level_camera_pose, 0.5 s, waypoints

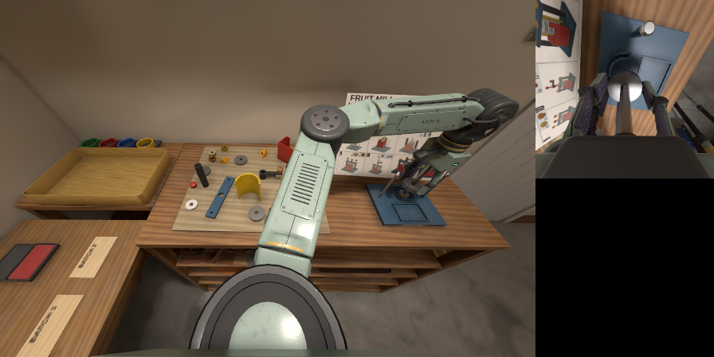R 472 438 371, 0 100 0, 18 0 -98, 54. Base. Head 0 49. Camera 1338, 0 75 66, 100 0 0
R618610343500600500518500402054 B500500500 E500500

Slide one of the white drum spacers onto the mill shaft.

R618609343500600500518500402068
